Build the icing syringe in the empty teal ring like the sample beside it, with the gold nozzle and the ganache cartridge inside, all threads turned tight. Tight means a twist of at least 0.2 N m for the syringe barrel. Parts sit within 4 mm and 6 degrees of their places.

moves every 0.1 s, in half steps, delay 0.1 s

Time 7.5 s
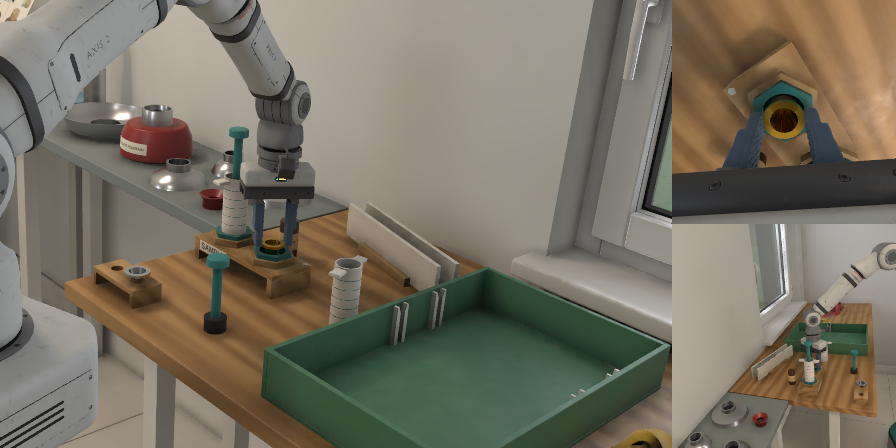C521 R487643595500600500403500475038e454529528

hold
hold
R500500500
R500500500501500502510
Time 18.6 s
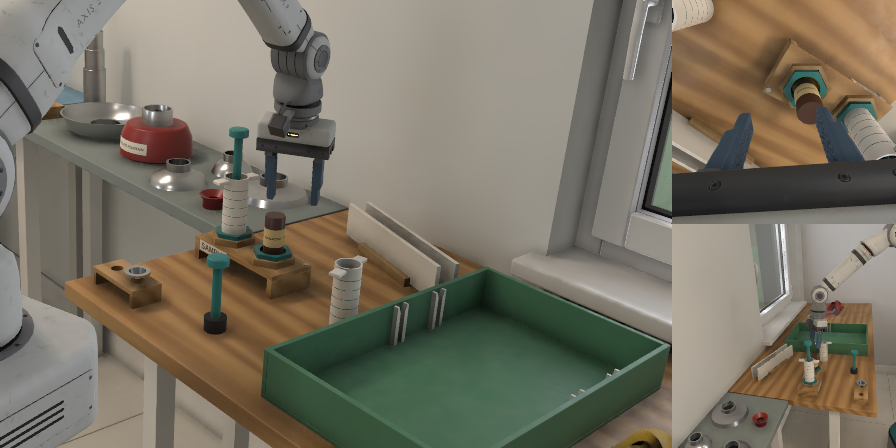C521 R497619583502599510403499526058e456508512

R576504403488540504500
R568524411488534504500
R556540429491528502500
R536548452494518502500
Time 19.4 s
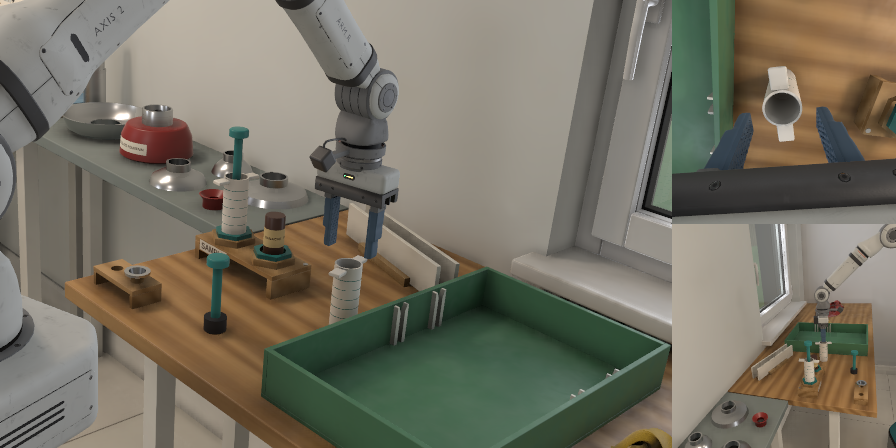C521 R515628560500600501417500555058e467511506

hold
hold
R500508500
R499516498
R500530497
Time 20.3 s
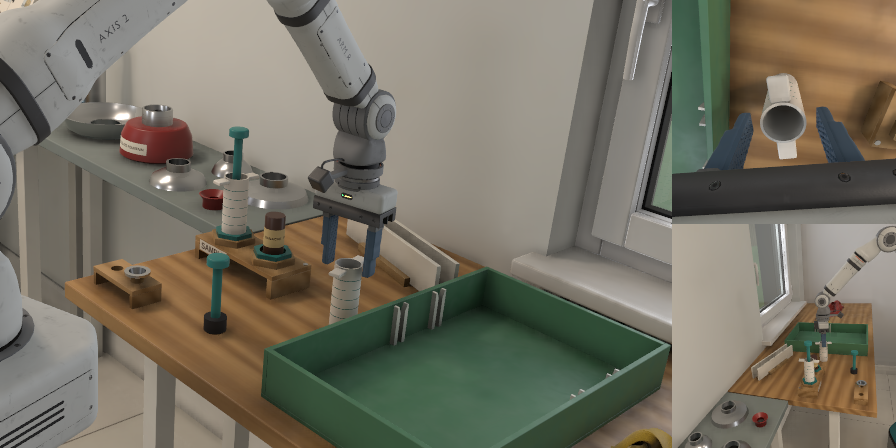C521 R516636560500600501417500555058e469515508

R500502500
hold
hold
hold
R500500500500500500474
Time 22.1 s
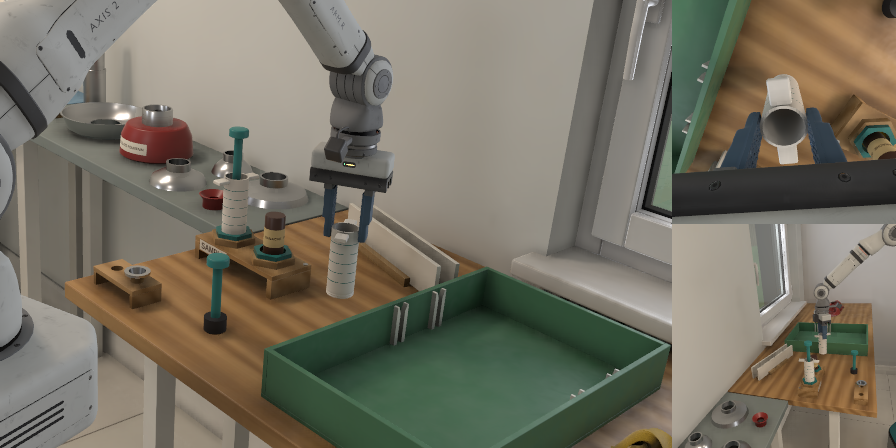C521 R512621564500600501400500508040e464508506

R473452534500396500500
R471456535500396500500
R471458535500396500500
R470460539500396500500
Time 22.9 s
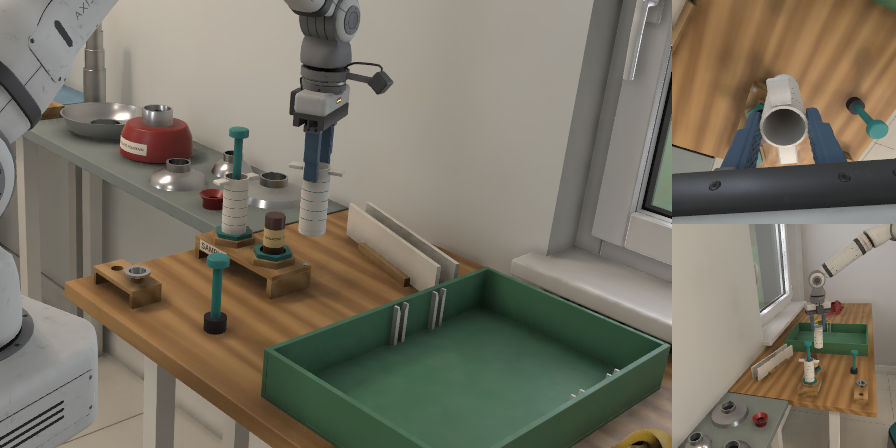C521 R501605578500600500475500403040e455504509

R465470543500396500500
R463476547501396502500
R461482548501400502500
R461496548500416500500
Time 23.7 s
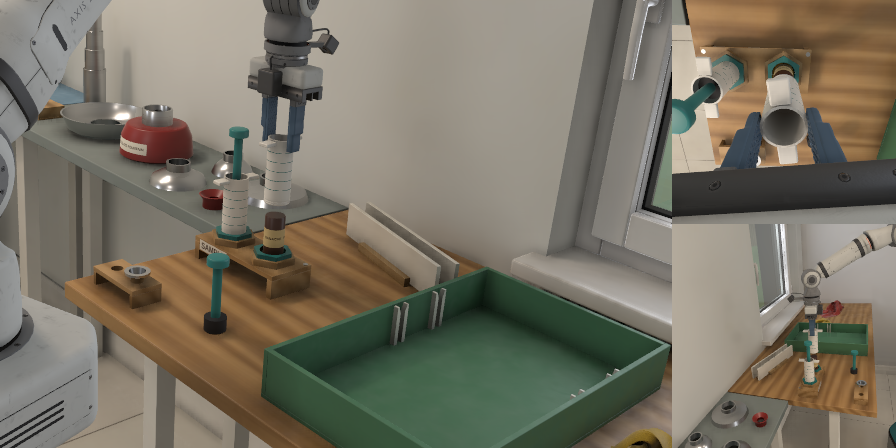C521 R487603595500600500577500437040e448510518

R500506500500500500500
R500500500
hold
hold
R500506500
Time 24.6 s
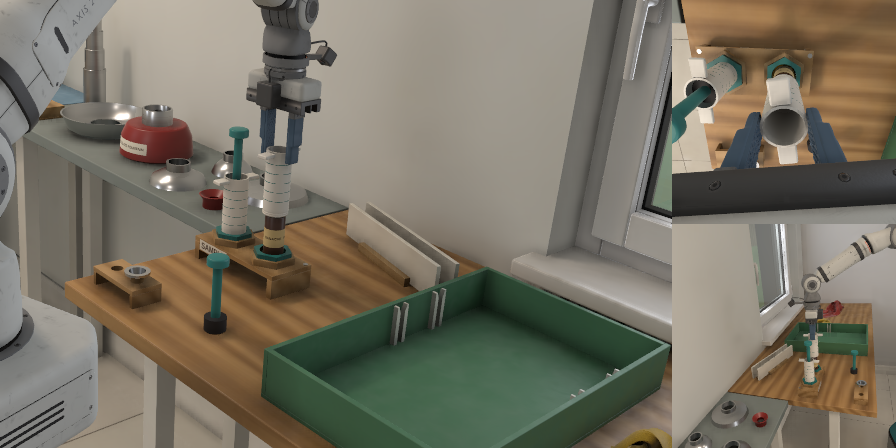C521 R487607595500600500577500437040e449511519

R500510500
hold
hold
hold
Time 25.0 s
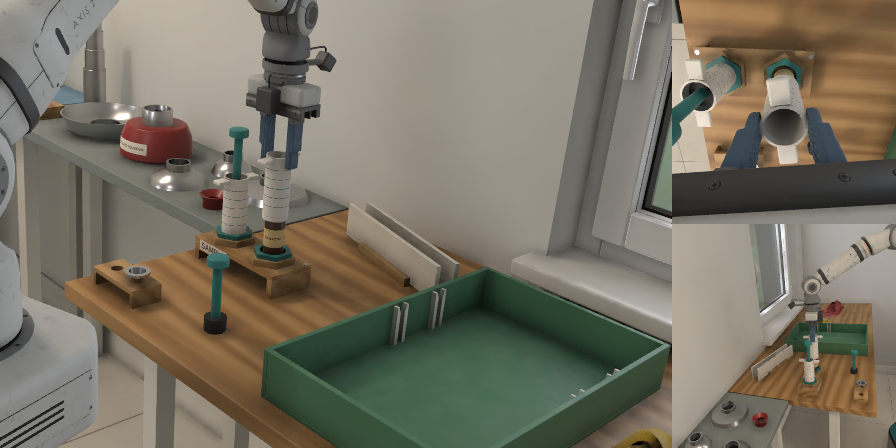C521 R487608595500600500577500437040e449512519

hold
R500510500
R500524500
R499544498
R499556498
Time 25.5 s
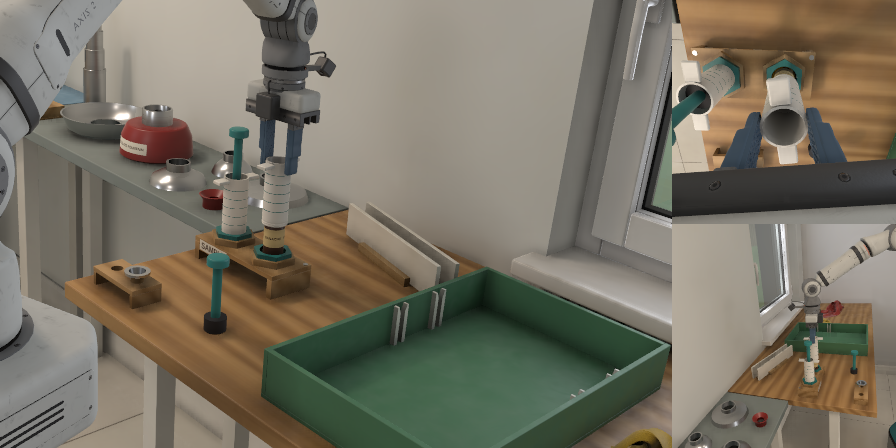C521 R487613595500600500577500437040e450514520

R499554498
R499542498
R499528498
R500518500
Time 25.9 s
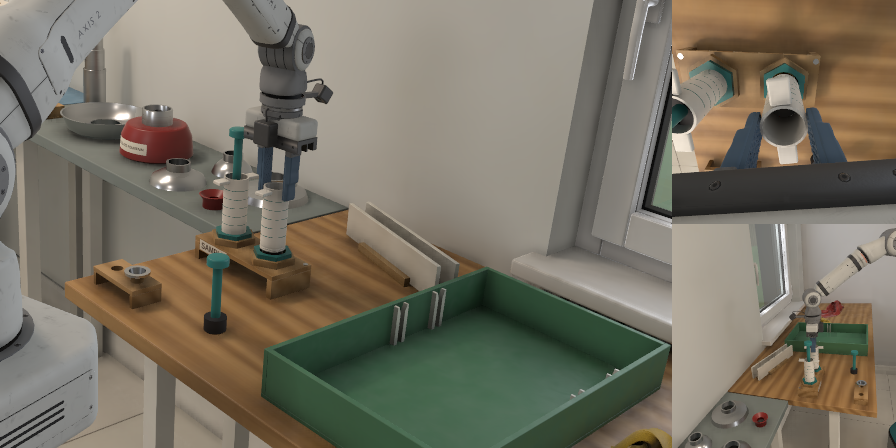C521 R487622595500600500577500437040e451517522

hold
hold
hold
R500502500502524499500
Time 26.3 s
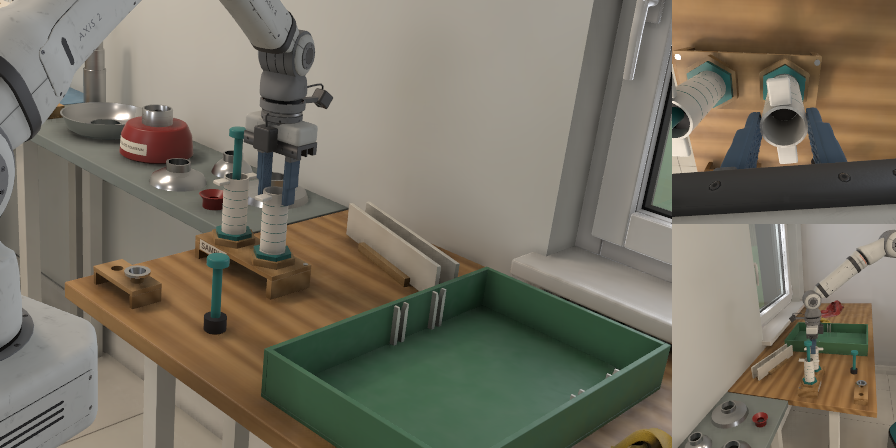C521 R487623595500600500577500437040e451518523

R500502500502552499500
R500502500500582500500
R500502500500604500500
R500502500500616500500
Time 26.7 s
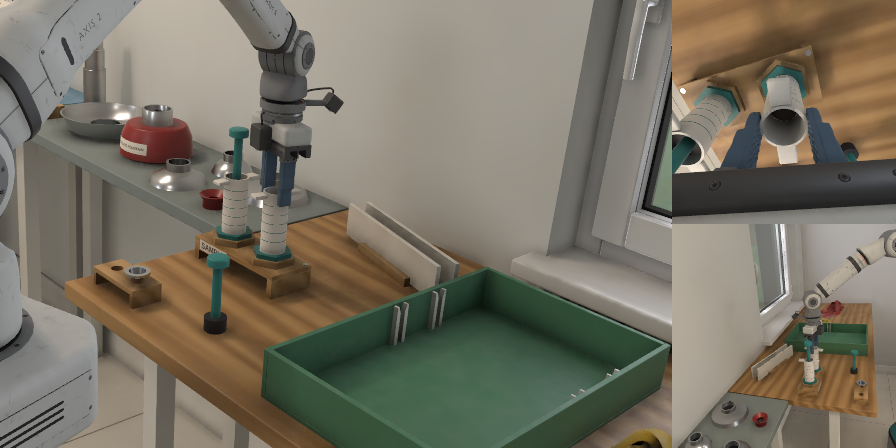C521 R487623595500600500545500411040e451518523

R500502500500618500500
R500502500500618500500
R500502500500618500500
R500502500499618498500
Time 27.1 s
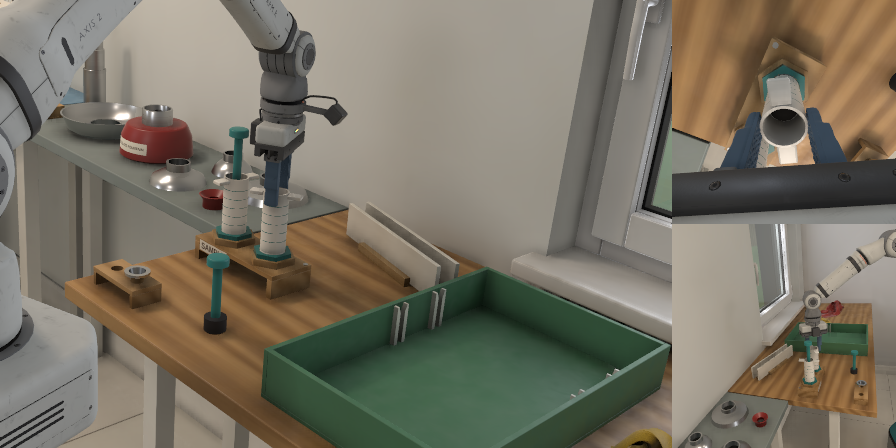C521 R487623595500600501454501411040e451518523

R500502500500618500500
R502502499500618500500
R502502499500618500500
R500502500500616500500
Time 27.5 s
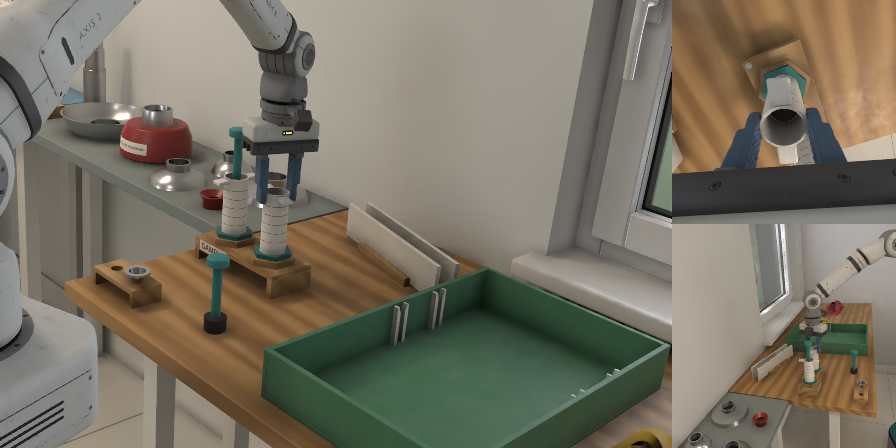C521 R487623595500600501406500465040e451518523

R502502499500616500500
R502502499500618500500
R502502499500618500500
R502502499500618500500
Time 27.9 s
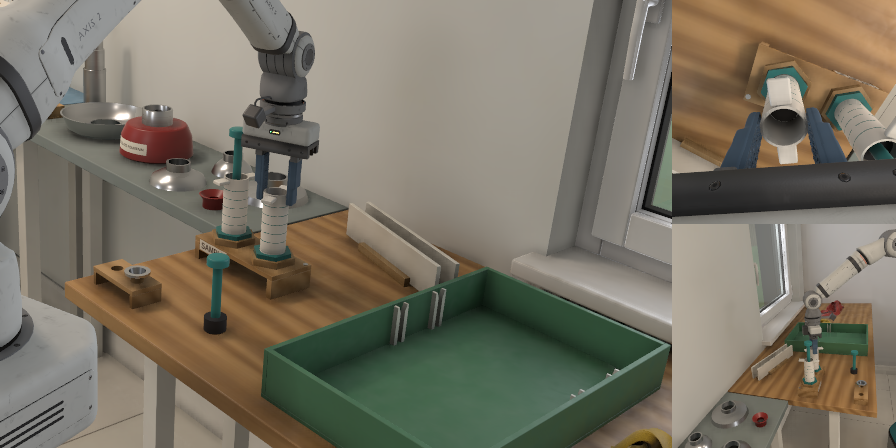C521 R487624595500600501417500555040e451518523

R502502499500616500500
R502502499500616500500
R500502497500618500500
R499502498500618500500
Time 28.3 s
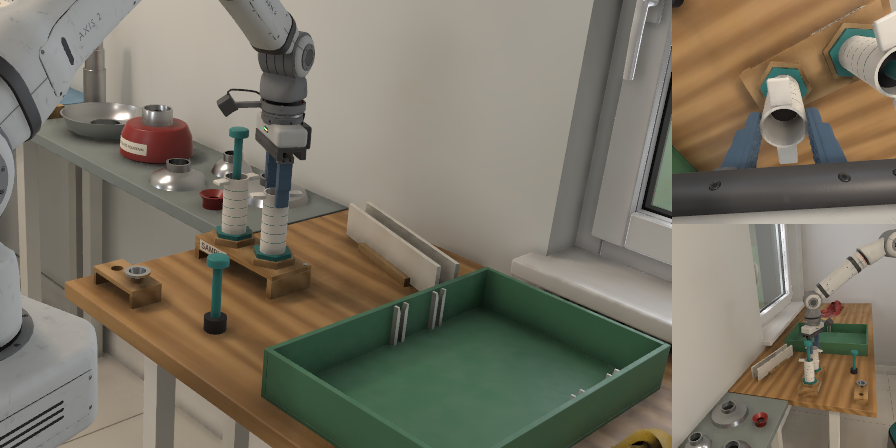C521 R487624595500600501474499597040e451518523

R499502498500616500500
R499502498500616500500
R500502500500618500500
R500502500500618500500
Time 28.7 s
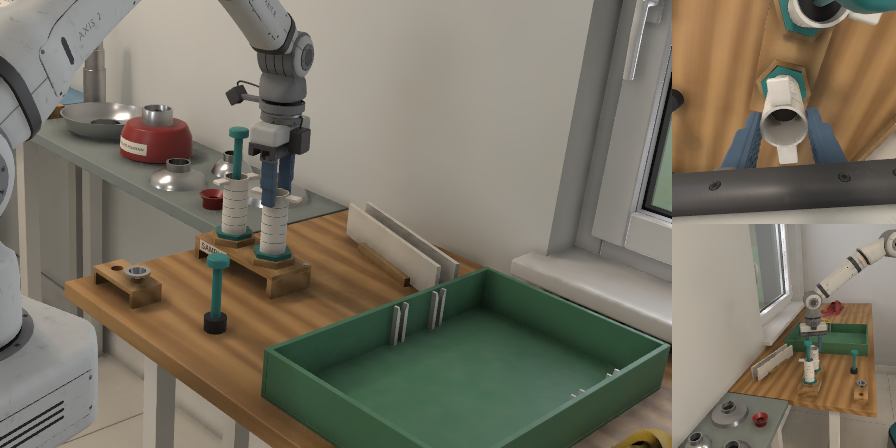C521 R487624595501600501563499577040e451518523

R500502500500618500500
R499502498500616500500
R499502498500612500500
R499502498500592500500
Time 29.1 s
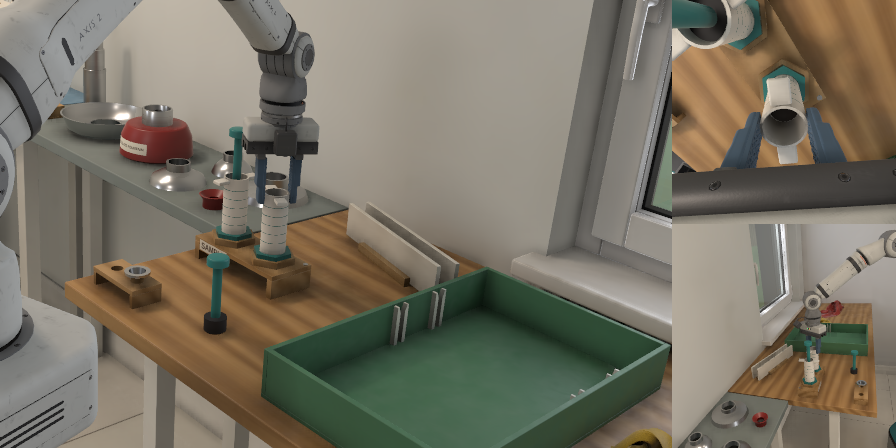C521 R487624595500600500599500516040e451518523

R499502498500568500511
R500502500500536500500
R500502500500514500500
hold
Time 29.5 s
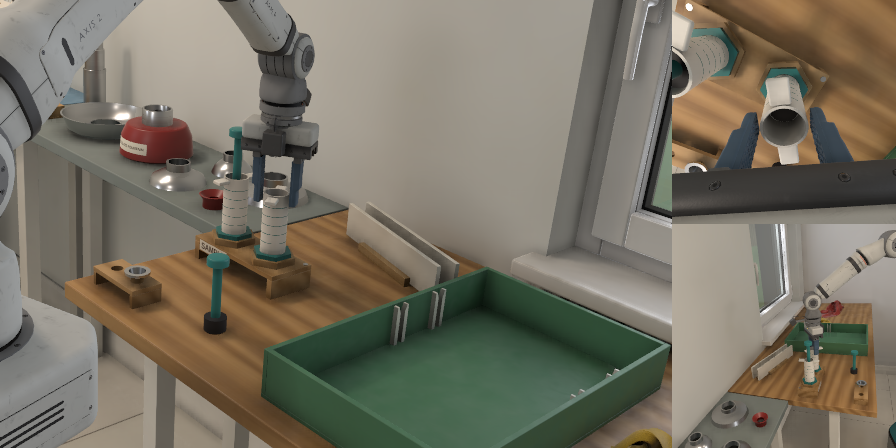C521 R487624595500600500597500475051e451518523

R499496498500498500500
R499486498500486500500
R500476500500470500500
R500472500500442500500
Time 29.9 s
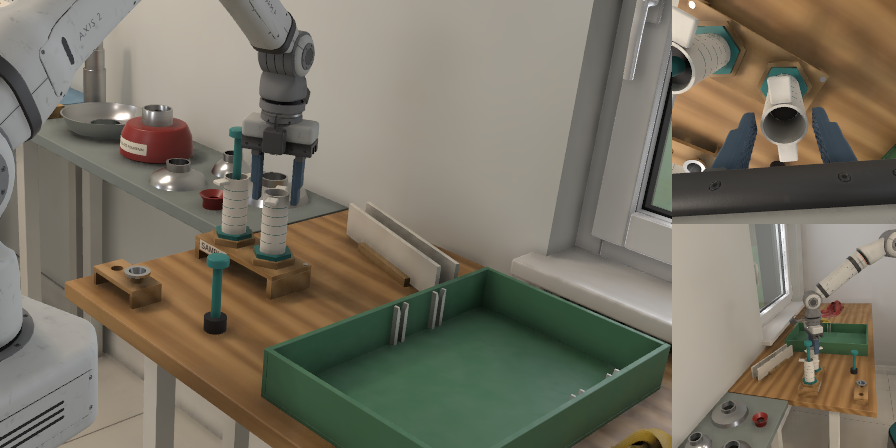C521 R487622595500600500599500484051e451517522

R500476500500418500500
R500486500500400500500
R500494500500392500500
R502498499500388500500
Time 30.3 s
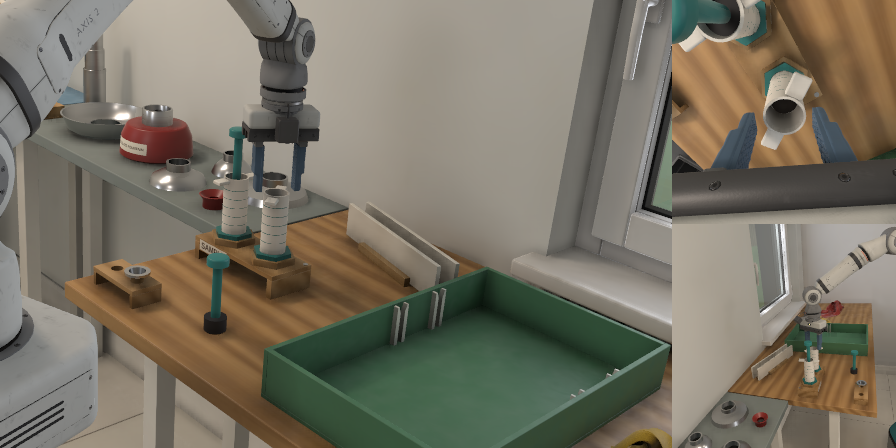C521 R487619595500600500592499540051e450516521

R502498499500386500500
R502500499500386500500
R500500500500388500500
R500500500500388500500
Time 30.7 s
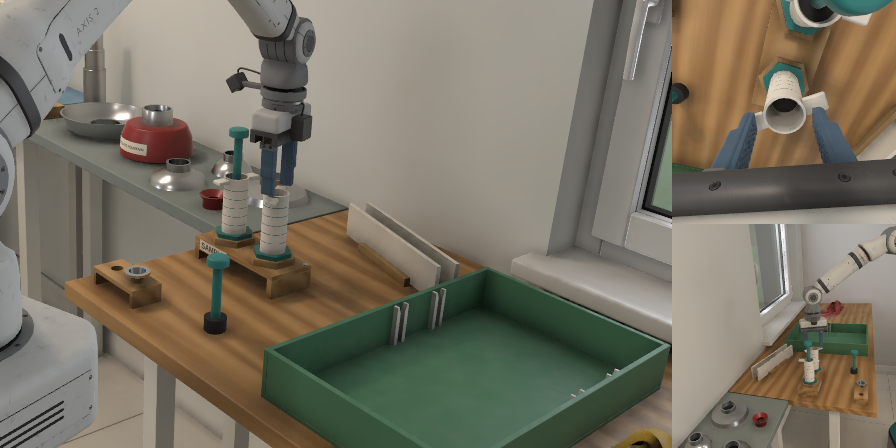C521 R487619595501600501534499594051e450515521

R500500500500388500500
R500500500500388500500
R500500500498388501500
R500500500500386500500
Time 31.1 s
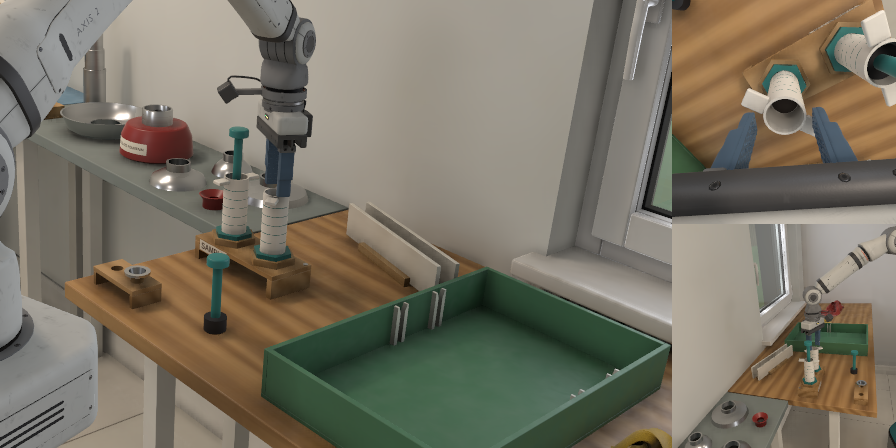C521 R487619595500600501448499585051e450516521

R500502500500386500500
R498510501500388500500
R498520501500396500500
R500526500500424500500
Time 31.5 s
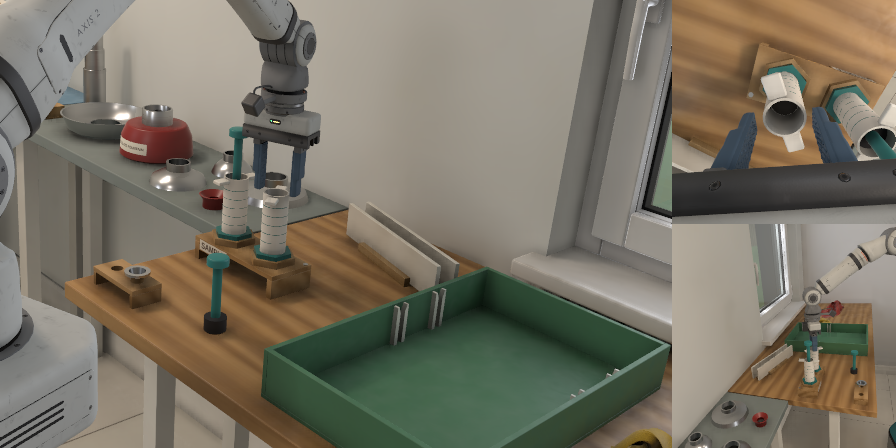C521 R487621595500600501403500523051e451517522

R500524500500456500481
R500514500500480500500
hold
hold
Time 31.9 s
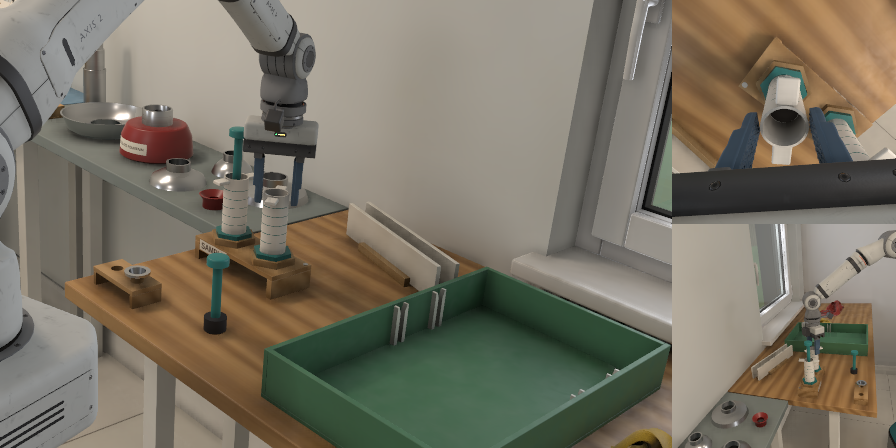C521 R487624595500600501400500502040e451519523

hold
hold
R499498498500500500492
hold
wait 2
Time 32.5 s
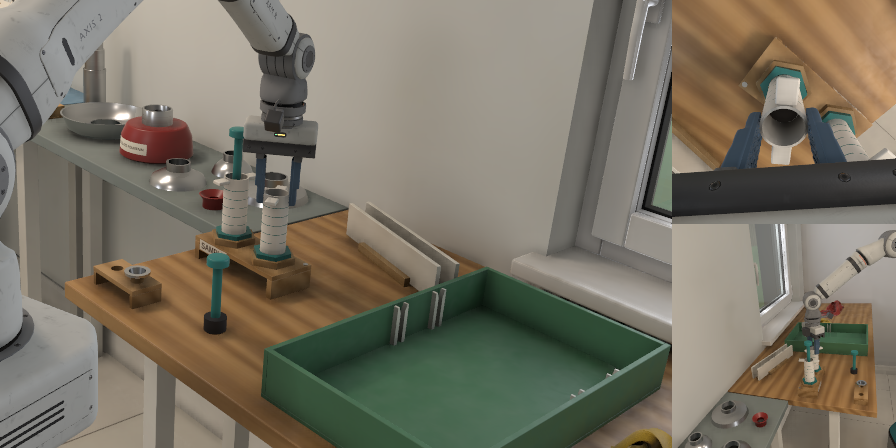C521 R487624595500600501400500502039e451518523

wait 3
R499498498500526500500
R499498498500554500500
R499498498498584501500
R500498497498604501500
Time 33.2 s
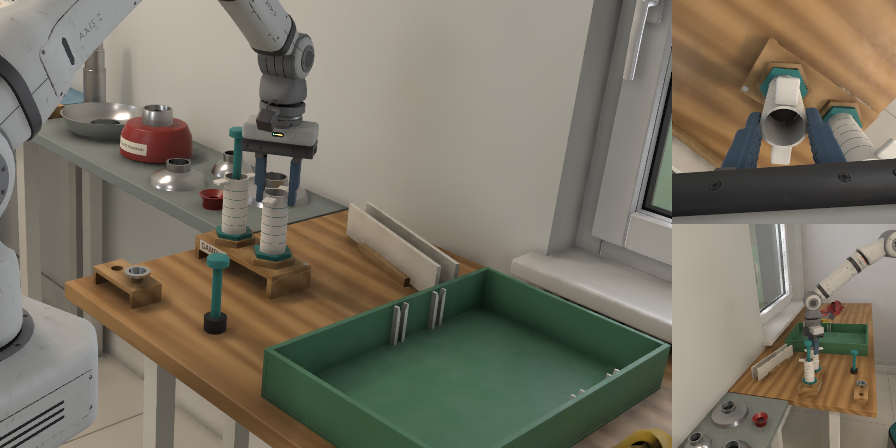C521 R487624595500600501402500520039e451518523

R500498497500616500500
R499498498500618500500
R499498498498618501500
R499500498498618501500
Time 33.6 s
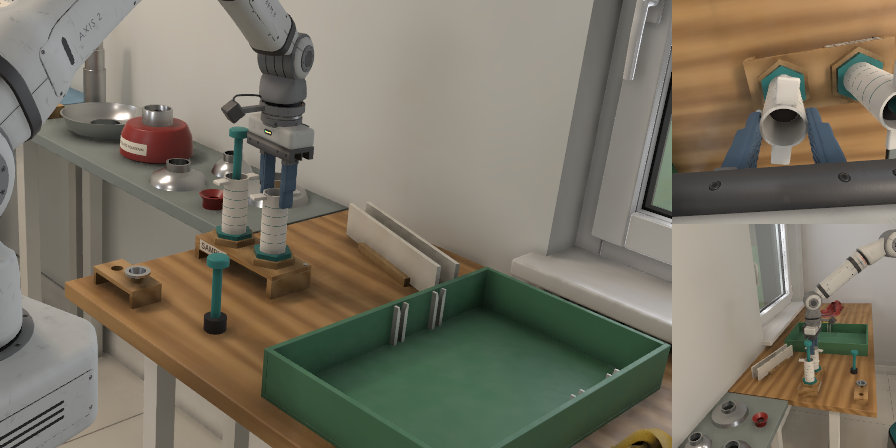C521 R487624595501600501454499589039e451518523

R499500498500618500500
R499498498500618500500
R499498498501618502500
R499498498501618502500
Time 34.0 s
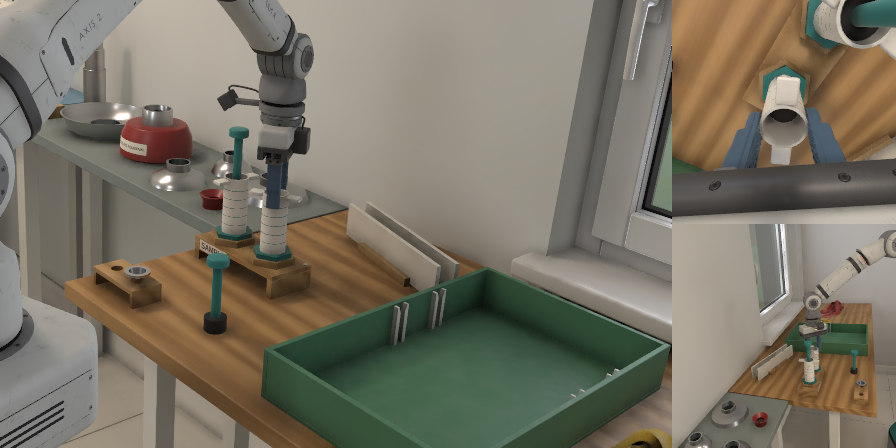C521 R487624595501600501536499593039e451518523

R499498498500618500500
R497498500500618500500
R499500498500618500500
R499500498501614502500
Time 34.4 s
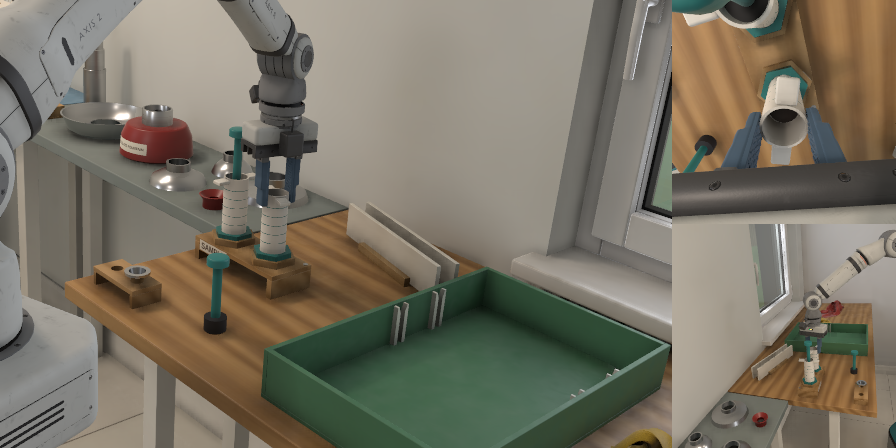C521 R487624595501600501589499545039e451518523

R500500500501594502500
R498498501500568500512
R498498501500536500500
hold
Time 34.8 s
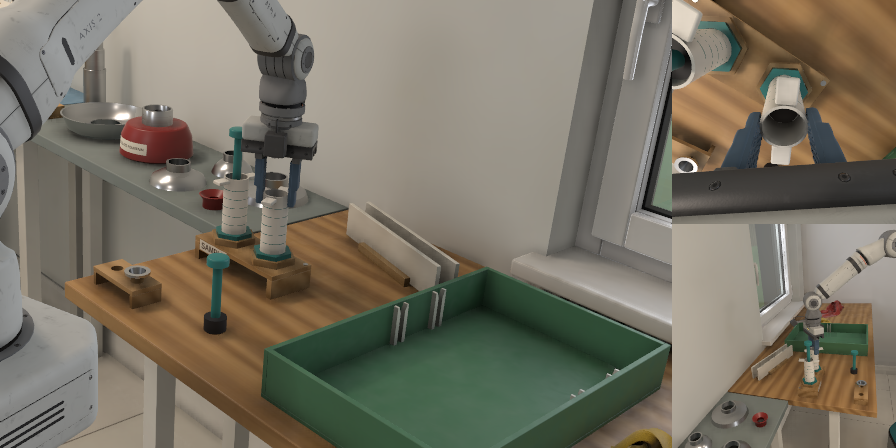C521 R487625595501600501597499476041e451518523

hold
R502498499
R500488500500492500500
R499476498500480500500
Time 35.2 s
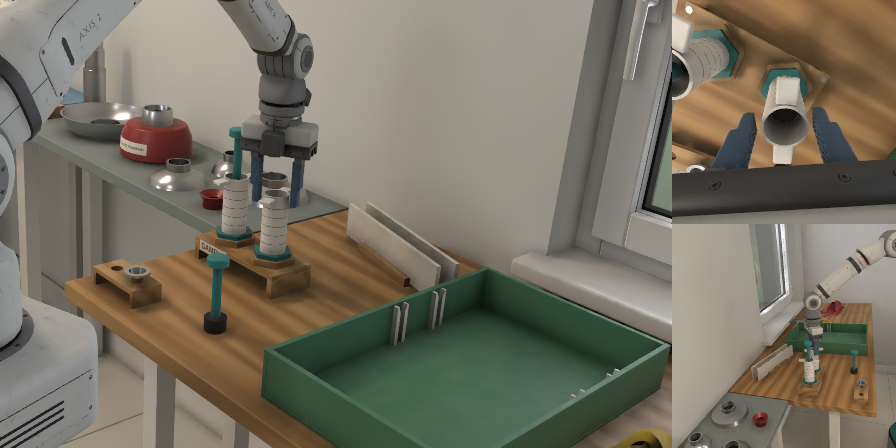C521 R487624595500600501597500475051e451518523

R499472498500460500500
R499476498498438501500
R500486500500412500500
R503494500500392500500
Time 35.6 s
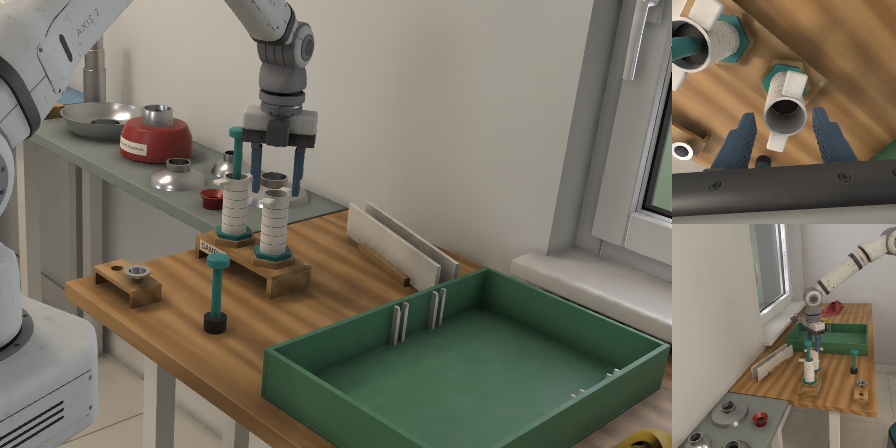C521 R486620594500600501600500501051e450516522

R502498499500380500500
R500500500500378500500
R500500500500378500500
R500498500500378500500
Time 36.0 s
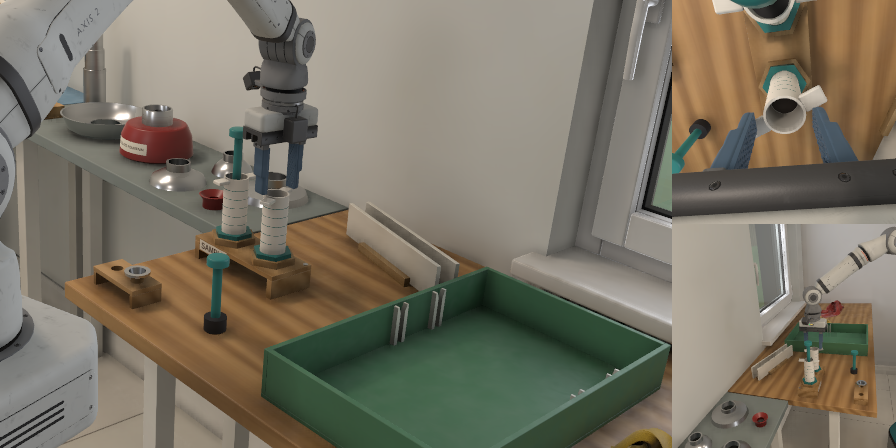C521 R487619595500600501560499580051e450516521

R500500500500378500500
R500500500500378500500
R500500500500378500500
R500498500500378500500
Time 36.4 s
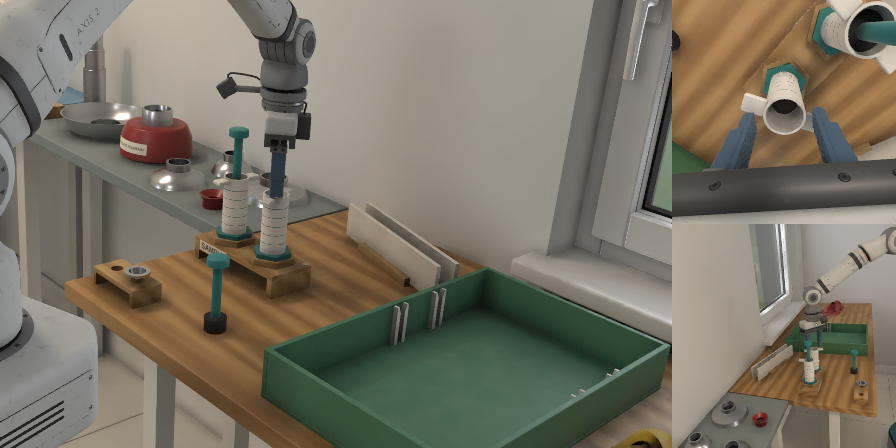C521 R487619595500600501487499599051e450516521

R500500500500378500500
R500500500500378500500
R500500500500378500500
R500498500500378500500
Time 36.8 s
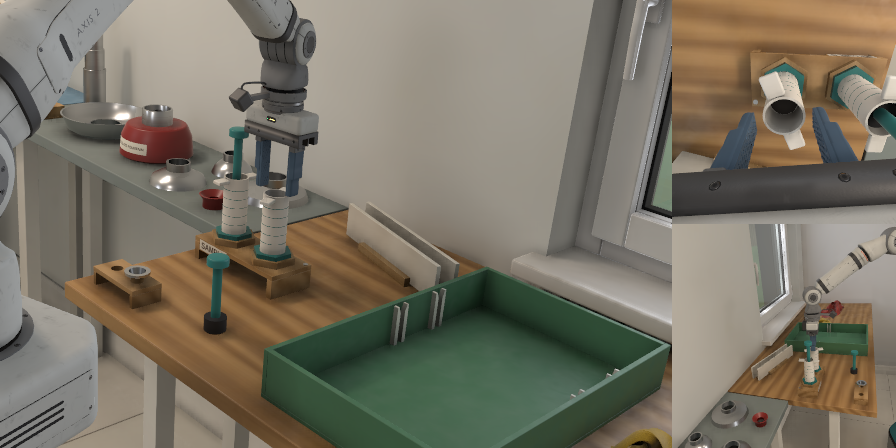C521 R487619595500600501411499545051e451516521

R500498500499378498500
R500500500499378498500
R497500500500378500500
R499500498500380500500
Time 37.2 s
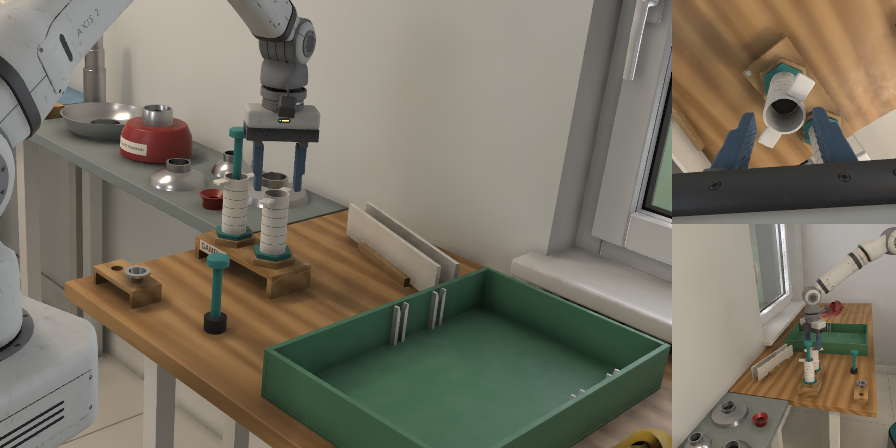C521 R487619595500600500404501471051e450516522

R500498500500380500500
R500498500500378500500
R500500500500378500500
R499500498500378500500
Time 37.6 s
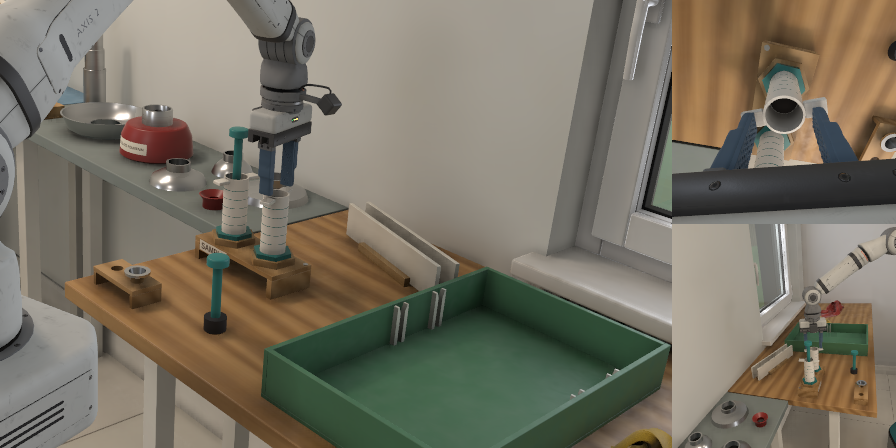C521 R487619595500600501471501404051e450516522

R499500498500378500500
R500500500500382500500
R500510500500396500500
R500522500500418500500
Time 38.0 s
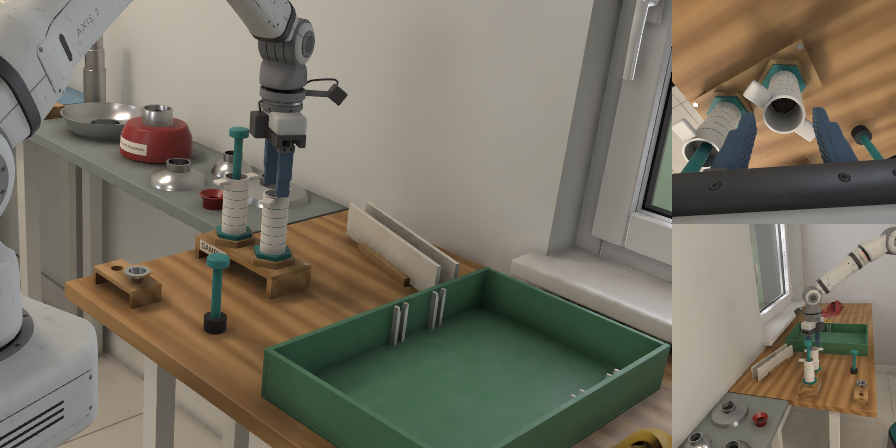C521 R486619595500600501544500410051e450516522

R499528498500446500500
R500524500500470500484
R499514498500486500500
R500504500
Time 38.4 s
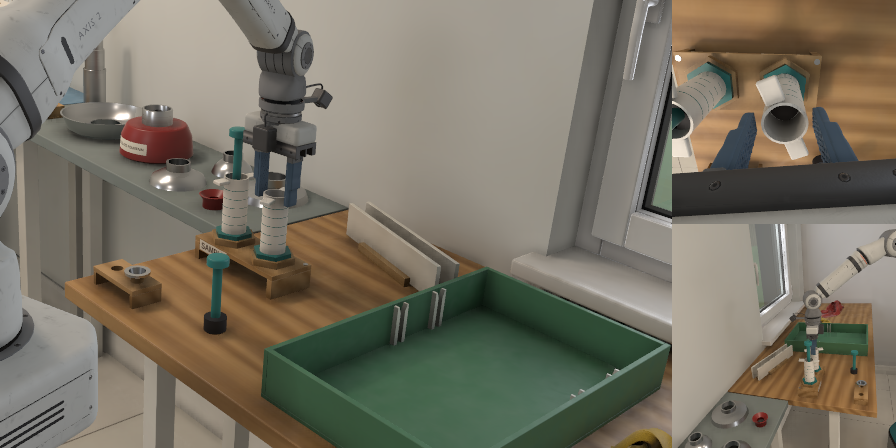C521 R486624595500600500578500438051e451518523

hold
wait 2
R500498500500500500495
hold
hold
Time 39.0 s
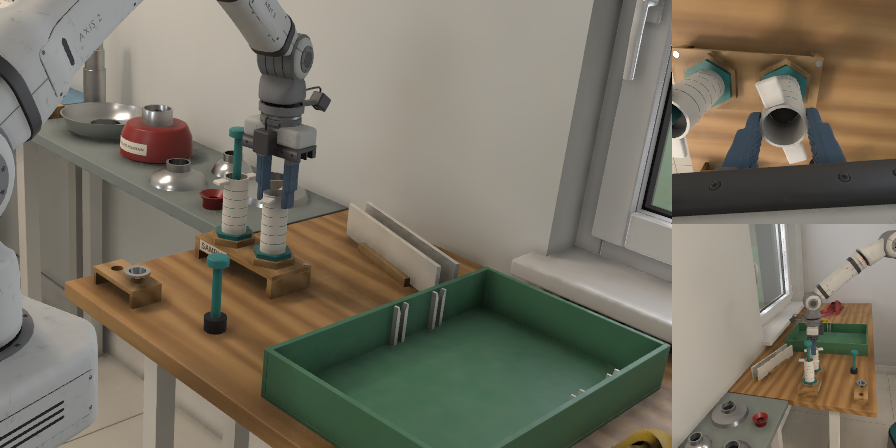C521 R486625595500600500579500439039e451519523

R500498500500526500500
R500498500500556500500
R500498500502588499500
R500498500502610499500
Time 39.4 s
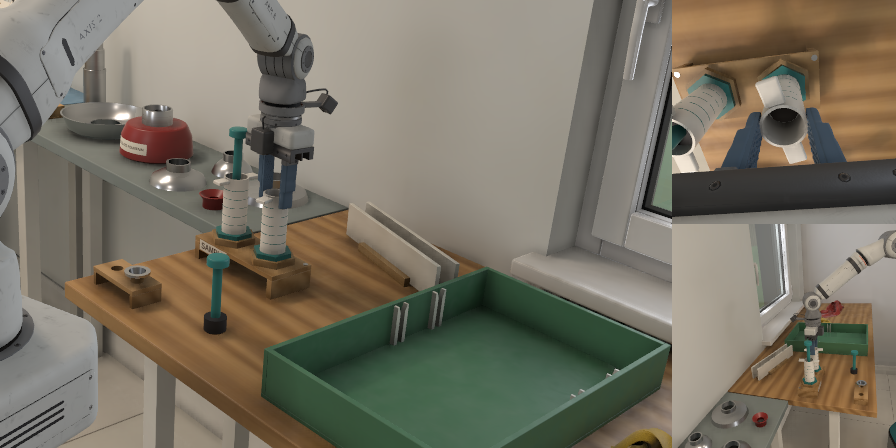C521 R486625595500600500553500415039e451519523

R500498500500622500500
R500498500500624500500
R502500499500624500500
R502500499500622500500
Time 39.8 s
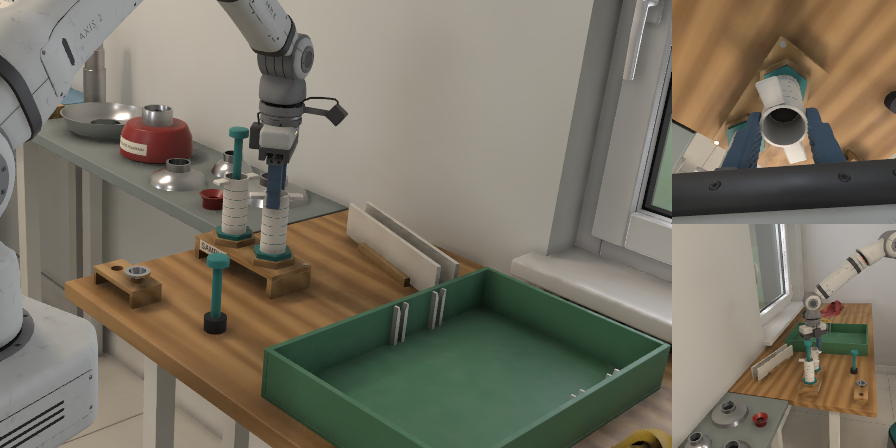C521 R486625595500600501469501405039e451518523

R502500499500624500500
R500500500500624500500
R500498500500624500500
R500498500500622500500
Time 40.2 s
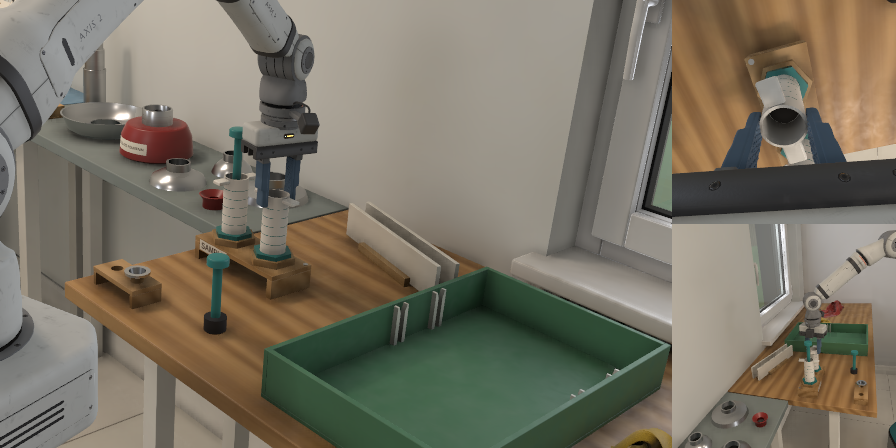C521 R487625595500600501411501454039e451519523

R499498498500624500500
R499498498500624500500
R500498497501624502500
R500498497500620503500
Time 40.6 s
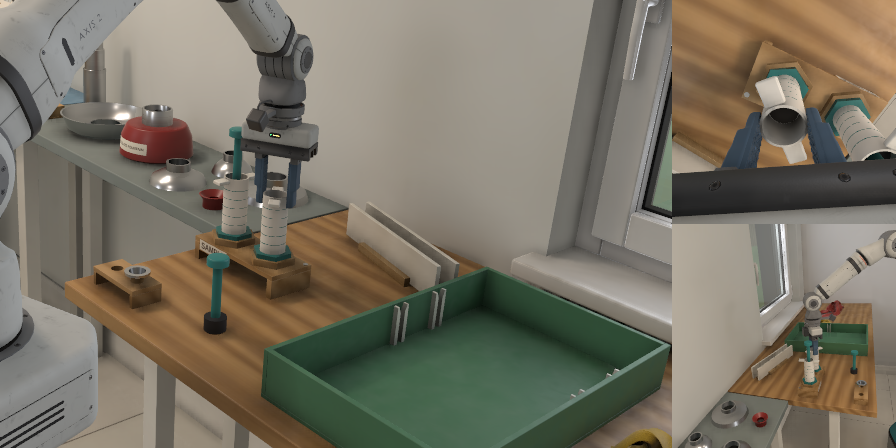C521 R487625595501600501413500549039e451518523

R499498498500606503500
R499500498500588500500
R497500500500560500500
R500500500500538500500
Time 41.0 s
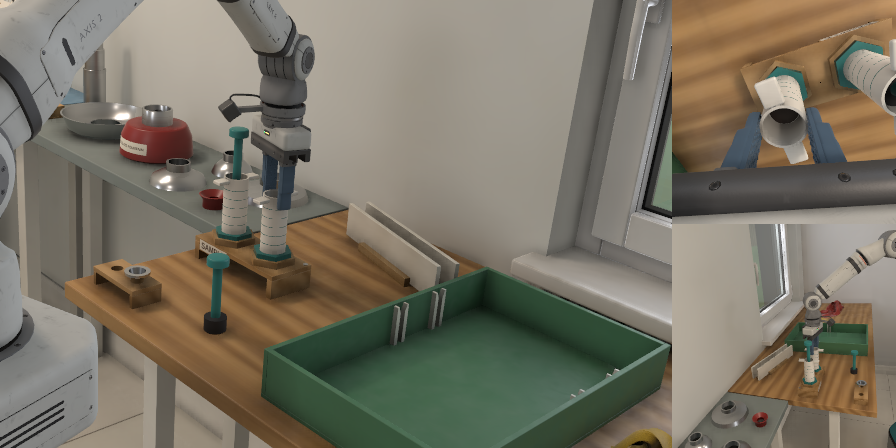C521 R487625595500600501457499590040e451518523

R501498502500520500500
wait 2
R500498500500504500511
hold
R499498498500502500500
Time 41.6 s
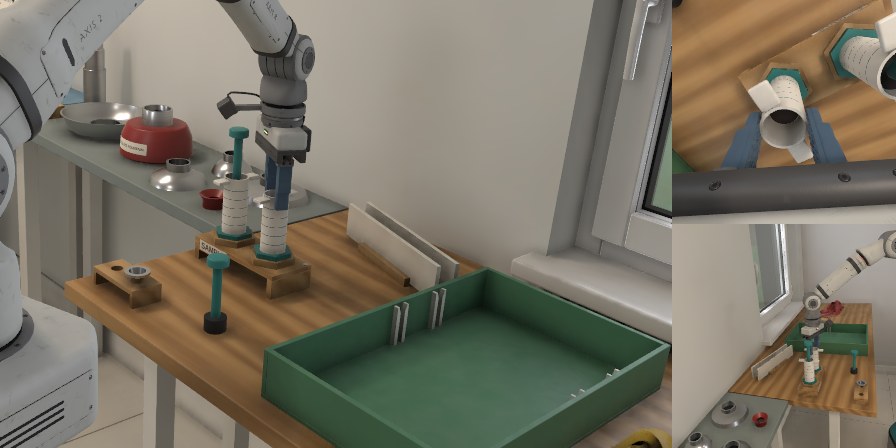C521 R487625595500600501465499594040e451519523

hold
hold
hold
R500498500
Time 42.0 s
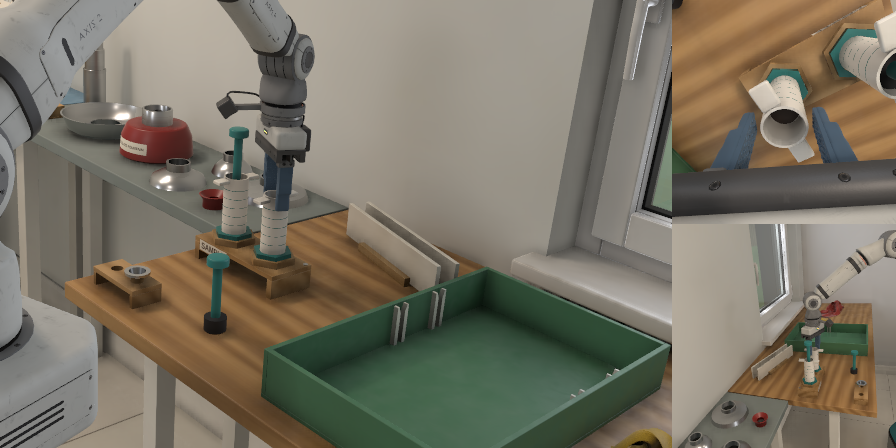C521 R487625595500600501465499594051e451518523

R500488500
R500472497
R497454490
R490444475
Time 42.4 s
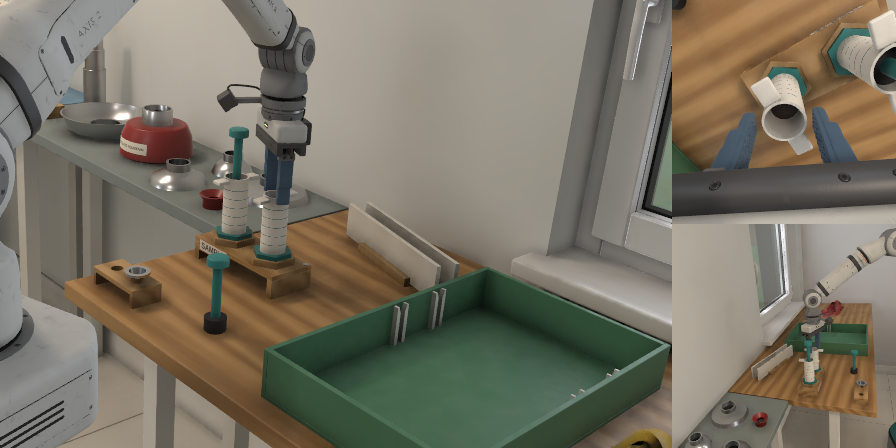C521 R487621594500600501465499594051e451517522

R476450443
R464464411
R458484391
R454500386
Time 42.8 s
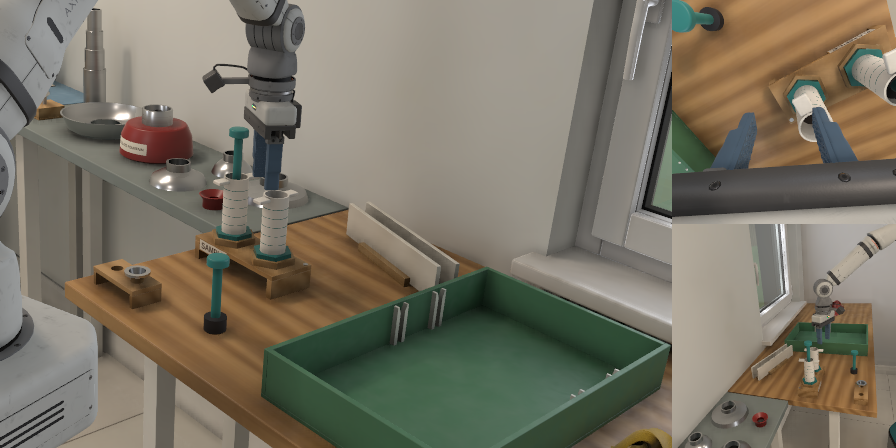C521 R480612578500600501465499594051e446500510

R454516386
R455528390
R462542406
R472552428
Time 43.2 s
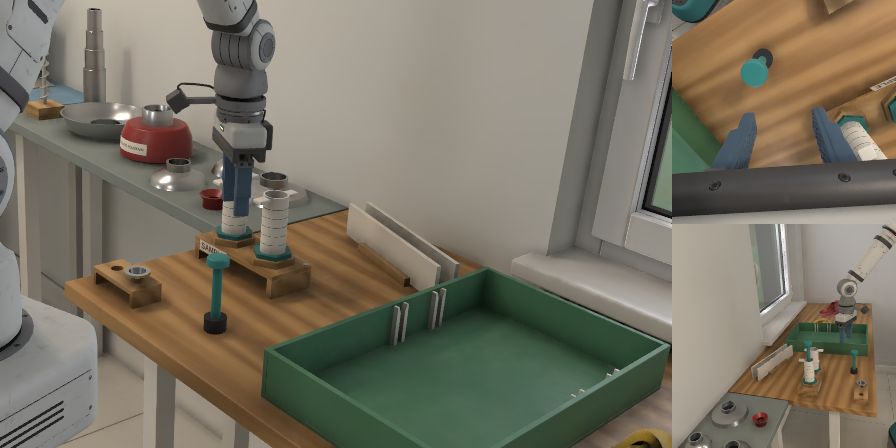C521 R472616558500600501465499594051e442492501

R485550458
R495538484
R498520497
hold
